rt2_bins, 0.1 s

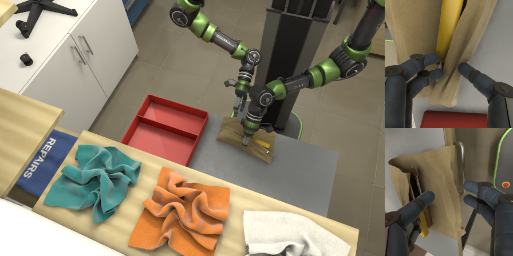R 255 -124 49, 49 4 -87, -87 3 -49, 40, tips 0 -29 145, 12 28 146, -12 28 147. L 377 -42 60, 0 -5 -100, 100 0 0, 23, tips 0 22 144, 12 -22 146, -12 -15 144. Base. Camera 951 33 1183, -42 -24 -88, -38 92 -8

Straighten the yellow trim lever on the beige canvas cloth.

0 128 128 128 128 128 128 174 128 128 128 128 128 128 128 128 128 128 128 129 128 128 128 240 128 128 128 128 128 128 128 128 128 128 128 128
